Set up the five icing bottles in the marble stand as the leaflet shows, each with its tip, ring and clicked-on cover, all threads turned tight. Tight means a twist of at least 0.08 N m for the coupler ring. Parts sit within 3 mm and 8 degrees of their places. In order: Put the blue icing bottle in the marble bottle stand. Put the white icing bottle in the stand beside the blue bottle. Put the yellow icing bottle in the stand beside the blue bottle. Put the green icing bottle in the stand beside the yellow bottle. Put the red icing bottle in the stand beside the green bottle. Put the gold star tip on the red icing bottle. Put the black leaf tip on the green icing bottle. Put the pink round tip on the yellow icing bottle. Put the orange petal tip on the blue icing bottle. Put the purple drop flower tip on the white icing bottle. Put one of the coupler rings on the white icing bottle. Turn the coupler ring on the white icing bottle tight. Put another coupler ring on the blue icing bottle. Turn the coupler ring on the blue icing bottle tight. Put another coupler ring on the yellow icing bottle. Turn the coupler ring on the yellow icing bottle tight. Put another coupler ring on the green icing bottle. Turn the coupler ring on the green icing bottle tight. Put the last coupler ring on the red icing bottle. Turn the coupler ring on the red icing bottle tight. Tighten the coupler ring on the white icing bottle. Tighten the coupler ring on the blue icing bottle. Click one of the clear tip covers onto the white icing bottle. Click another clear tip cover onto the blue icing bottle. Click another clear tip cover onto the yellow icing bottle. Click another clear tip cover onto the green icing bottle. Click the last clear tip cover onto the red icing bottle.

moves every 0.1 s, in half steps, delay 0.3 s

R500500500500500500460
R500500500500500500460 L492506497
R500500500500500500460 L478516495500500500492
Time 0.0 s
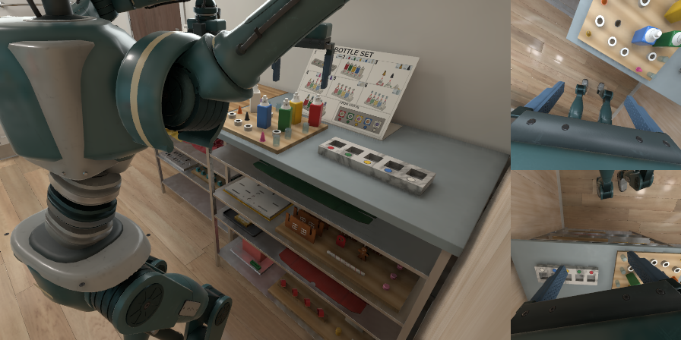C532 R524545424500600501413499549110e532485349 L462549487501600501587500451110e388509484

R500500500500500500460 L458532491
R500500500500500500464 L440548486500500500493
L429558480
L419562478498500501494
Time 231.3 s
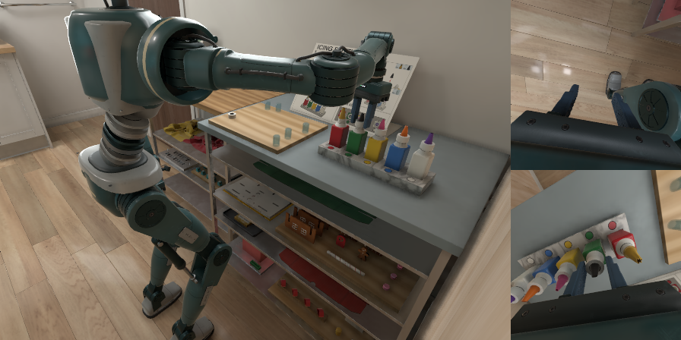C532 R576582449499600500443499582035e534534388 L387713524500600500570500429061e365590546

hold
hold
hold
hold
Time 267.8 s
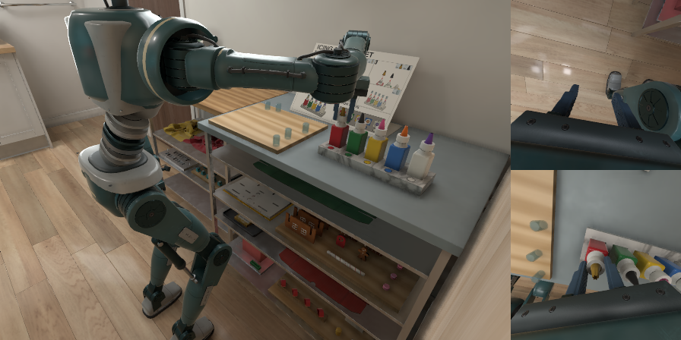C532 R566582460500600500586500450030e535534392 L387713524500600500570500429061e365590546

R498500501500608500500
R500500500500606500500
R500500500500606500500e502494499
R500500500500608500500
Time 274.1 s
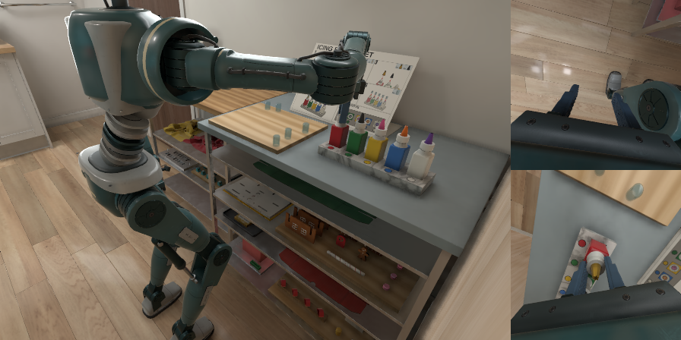C532 R566583460499600501526500597031e535535392 L387714524500600500570500429061e365590546

R498500501498606501500
R498500501498606501500
R500500500500604500500
R500500500500604500500
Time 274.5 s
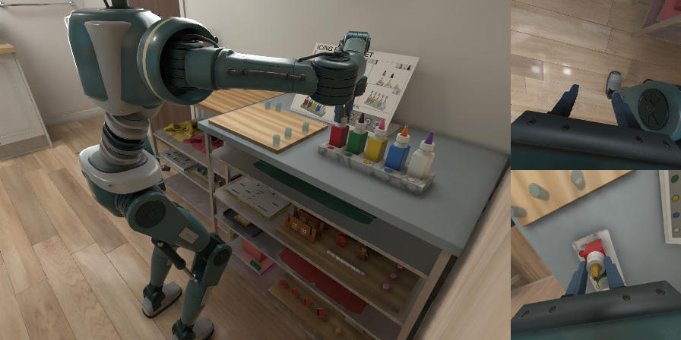C532 R566583460500600501587500549031e535534392 L387713524500600500570500429061e365590546

R498500501500606500500
R498500501500604500500
R499500498500604500500
R500500500500604500500
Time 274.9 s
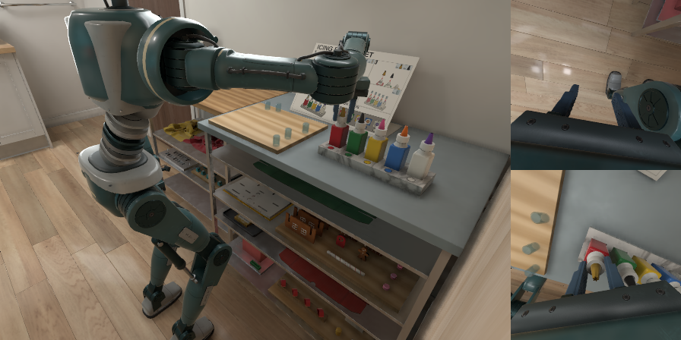C532 R566583460500600500596500471031e535535392 L387714524500600500570500429061e365590546

R500500500498606501500e502498504
R498500501498606501500
R500500500500604500500
R500502500500606500500
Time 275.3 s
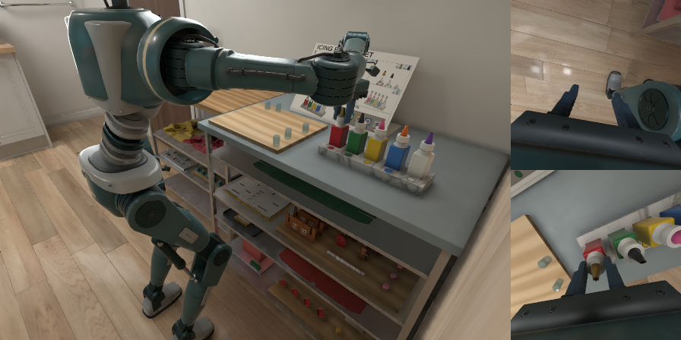C532 R566583460500600501546500411031e535535392 L387713524500600500570500429061e365590546

R500502500500606500500e502494499
R500502500498606501500
R500500500498606501500
R499500498500606500506
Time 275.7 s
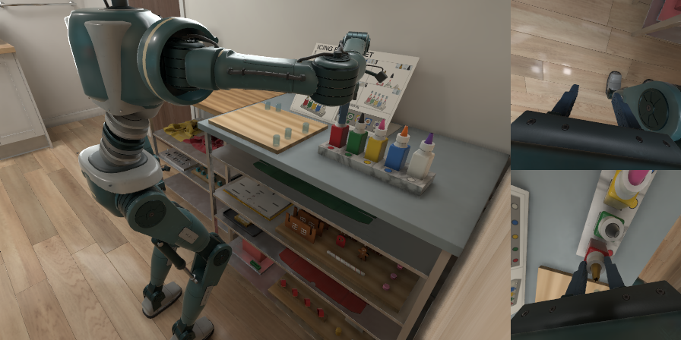C532 R566583460500600501468501405031e535535392 L387713524500600500570500429061e365590546

R499502498499600498506
R499502498498580501506
R499502498498554501510
R499500498498528501507
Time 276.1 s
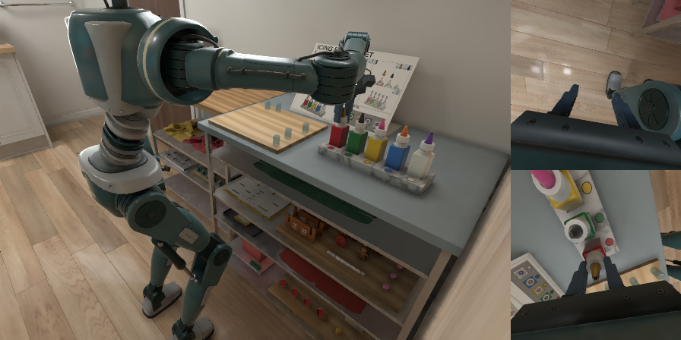C532 R566583461500600501410500456030e535535392 L387714524500600500570500429061e365590546

R500498500
hold
hold
hold
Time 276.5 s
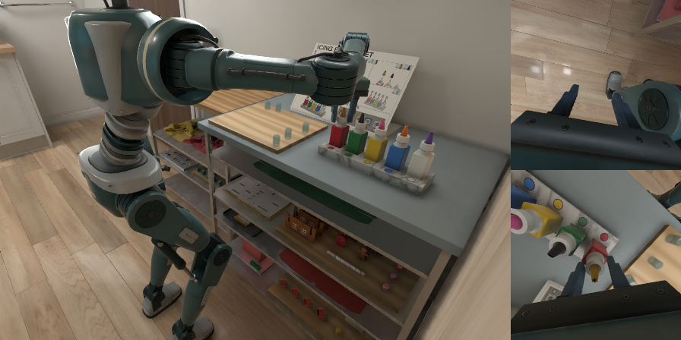C532 R566583460500600500400500499037e535535392 L387713524500600500570500429061e365590546

hold
R500484500
R500466500
R502450499
R506444495500496500500
R524450476500488500500
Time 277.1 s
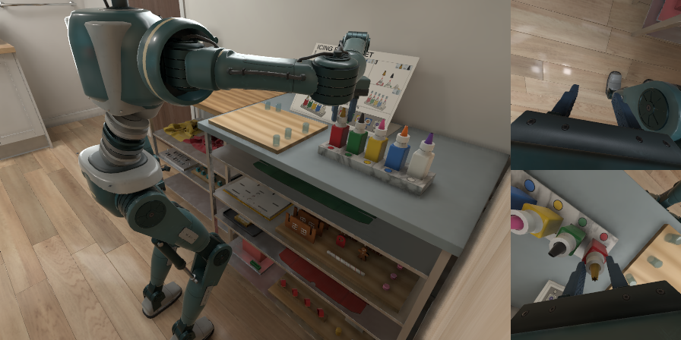C532 R566582460500600500400500499038e535535392 L387713524500600500570500429061e365590546

R543464455500482500500
R560478439500478500500
R568492428500476500503
R571500425500474500500e495494485
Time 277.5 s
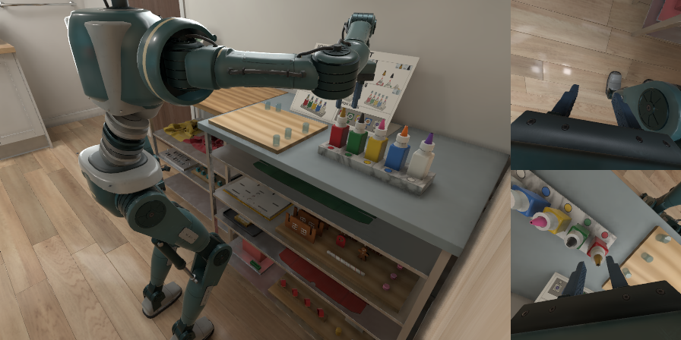C532 R568571458500600500400500495038e535532392 L387714524500600500570500429061e365590546

R571502425500474500500e495492489
R569504426500474500500
R570504428499474498500
R572504427499476498500
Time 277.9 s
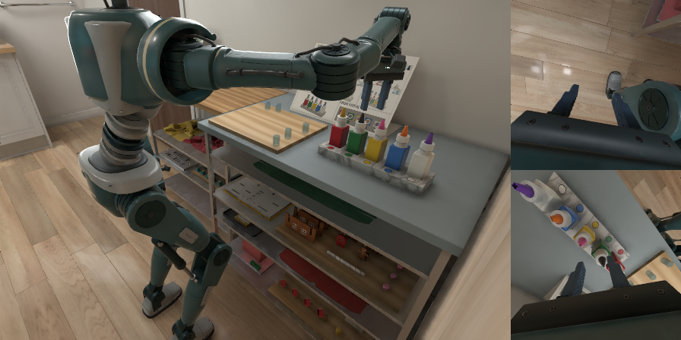C532 R582568443499600501403499476041e534531388 L387713524500600500570500429061e365590546

R567504431499476498500
R557506442499478498500
R545506455499484498500
R529508473499490498500
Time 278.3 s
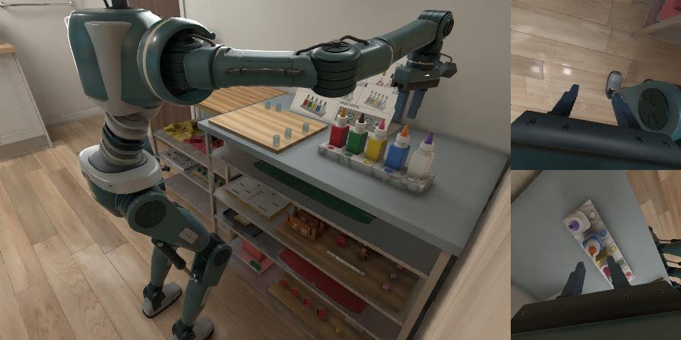C532 R598569426499600501409499458041e534530390 L387713524500600500570500429061e365590546

R516512486
R506508495497498499500
hold
R501500502500500500500
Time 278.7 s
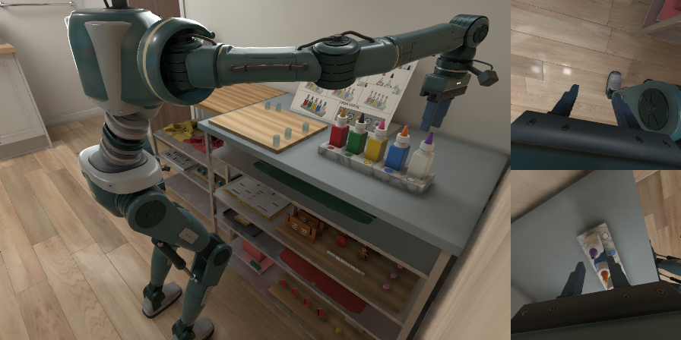C532 R608570416499600501415500447041e536528398 L387713524500600500570500429061e365590546

hold
hold
R501514502
R503528501
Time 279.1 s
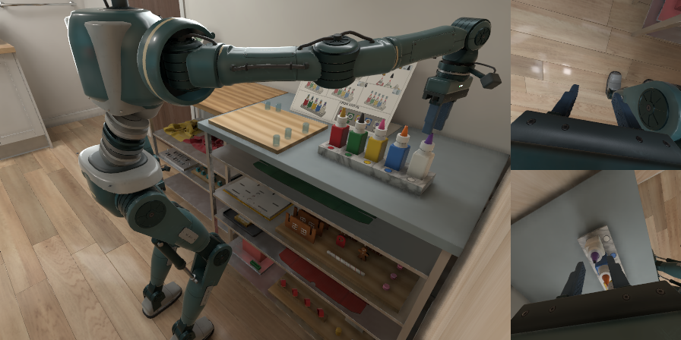C532 R608571415499600500416500446041e536528399 L387714524500600500570500429061e365590546

R503540501
R500546500
R500538500
R500524500
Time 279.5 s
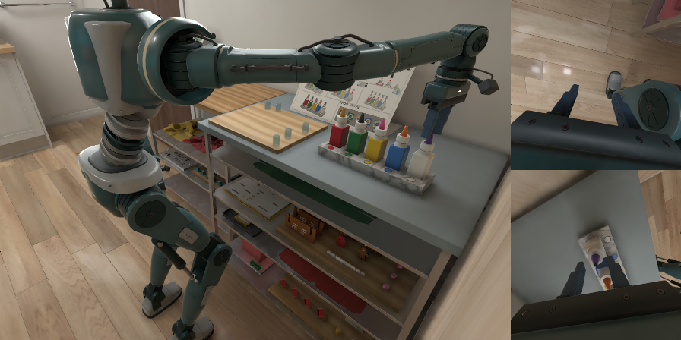C532 R609577416499600500416500446041e537531398 L387713524500600500570500429061e365590546

R498512501
hold
hold
R500500500500500500496
